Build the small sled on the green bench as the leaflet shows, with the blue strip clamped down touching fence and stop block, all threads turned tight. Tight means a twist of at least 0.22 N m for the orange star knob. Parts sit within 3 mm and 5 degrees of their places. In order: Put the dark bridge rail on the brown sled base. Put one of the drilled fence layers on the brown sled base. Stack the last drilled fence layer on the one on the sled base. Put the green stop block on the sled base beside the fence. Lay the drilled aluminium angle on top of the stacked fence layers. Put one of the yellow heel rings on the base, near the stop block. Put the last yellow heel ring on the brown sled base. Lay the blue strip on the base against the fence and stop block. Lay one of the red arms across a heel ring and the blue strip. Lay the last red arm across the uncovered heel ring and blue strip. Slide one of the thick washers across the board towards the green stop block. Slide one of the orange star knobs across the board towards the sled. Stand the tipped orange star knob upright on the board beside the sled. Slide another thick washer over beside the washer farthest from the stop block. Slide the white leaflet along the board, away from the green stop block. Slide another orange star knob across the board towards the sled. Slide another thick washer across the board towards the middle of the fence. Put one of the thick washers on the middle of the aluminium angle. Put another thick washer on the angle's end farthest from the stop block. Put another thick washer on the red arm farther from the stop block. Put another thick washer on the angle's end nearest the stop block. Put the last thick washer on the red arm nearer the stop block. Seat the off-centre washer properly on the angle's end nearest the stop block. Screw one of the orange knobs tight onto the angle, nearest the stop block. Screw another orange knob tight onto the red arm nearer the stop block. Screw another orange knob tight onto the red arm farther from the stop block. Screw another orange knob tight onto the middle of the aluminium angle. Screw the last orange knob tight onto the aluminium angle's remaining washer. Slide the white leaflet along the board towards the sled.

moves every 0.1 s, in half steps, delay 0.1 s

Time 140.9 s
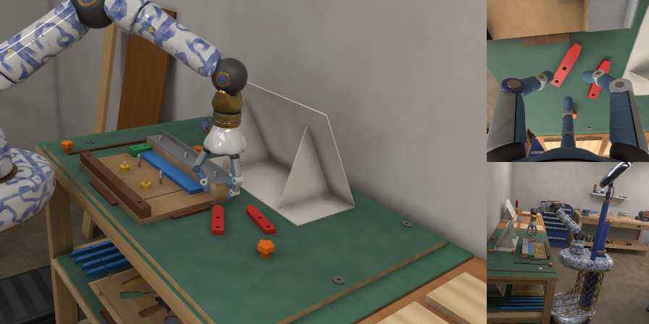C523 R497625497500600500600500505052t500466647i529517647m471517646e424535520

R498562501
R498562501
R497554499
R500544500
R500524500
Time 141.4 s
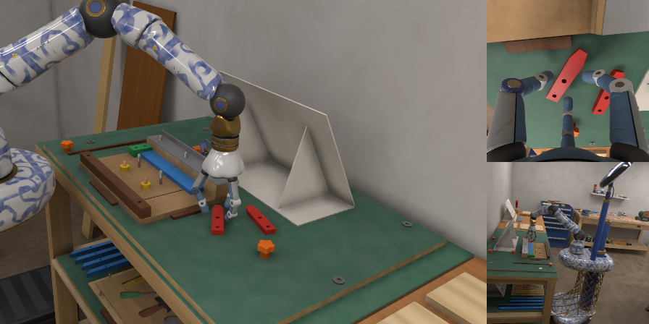C523 R497640497499600500600501505052t500466647i529517647m471517646e428540520

R499508498
hold
Rt500503500i498498500m502499500
Rt500509500i493496500m507496500
Rt500512500i490494500m510494500
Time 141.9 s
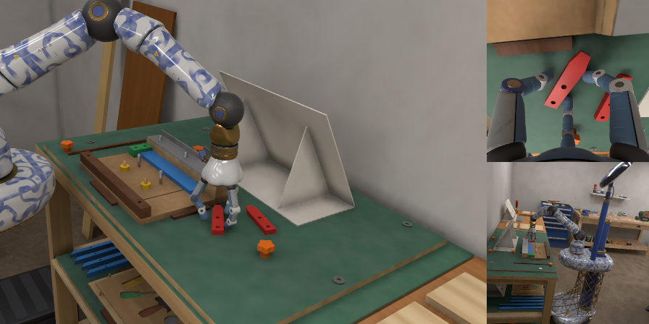C523 R497643497500600500600500505051t500467647i529517647m471517646e429542520

Rt500512500i490494500m510494500
Rt500503500i490494500m510494500
Rt500503498i498498498m502498498
Rt500507496i496495496m504495496
Rt500510495i497495496m502495496
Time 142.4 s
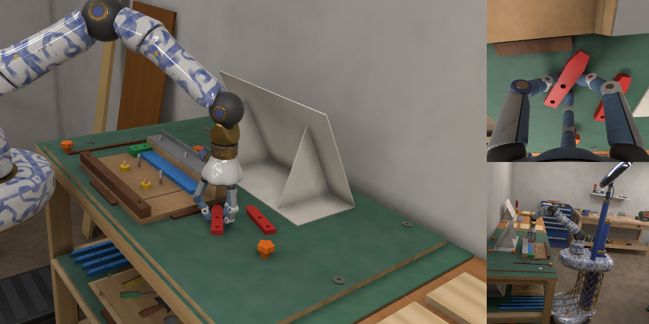C523 R497643497500600500600500505031t500474648i518512647m482513647e429542520

Rt500512496i495493497m504493497
Rt500511497i496493498
Rt500510497i493494497m506494497
hold
hold
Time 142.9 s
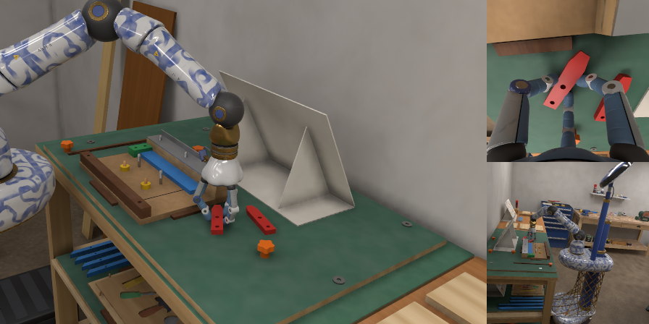C523 R497643497500600500600500505030t500475647i518512645m482512645e429542520

R500474500
R499446503i498494499m502495499
R491424510
R480418520500502500500
R464438536500516500500
